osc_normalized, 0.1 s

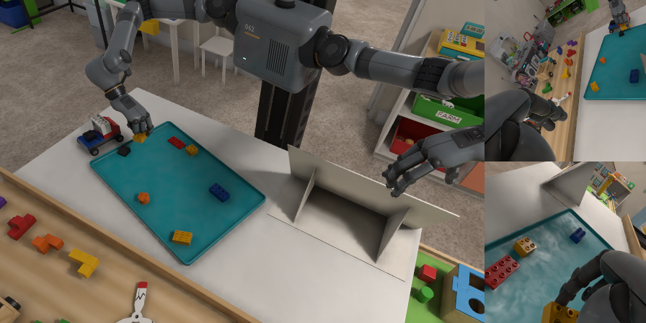R 507 -207 854, 0 3 -100, -4 100 3, 13, tips 15 26 123, 25 66 125, 6 44 64, -13 42 56. L 462 560 1161, 0 0 -100, -62 78 0, 96, tips 17 13 122, 29 -106 123, 6 -107 125, -18 -107 121. Base. Camera 1008 502 1607, -59 -36 -72, -59 80 8

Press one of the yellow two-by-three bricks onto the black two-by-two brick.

[0.064, -0.101, 0.069, 0.000, -0.001, -0.075, 1.00, 0.000, 0.000, 0.000, 0.000, 0.000, 0.000, 0.000, 0.000, 0.000, 0.000, 0.000, 0.000, 0.000, 0.000, 0.000, 0.000, 0.000, 0.000, -1.00, 0.000, 0.000, 0.000, 0.000, 0.000, 0.000, 0.000, 0.000, 0.000, 0.000, 0.000, 0.000, 0.000, 0.000, 0.000]
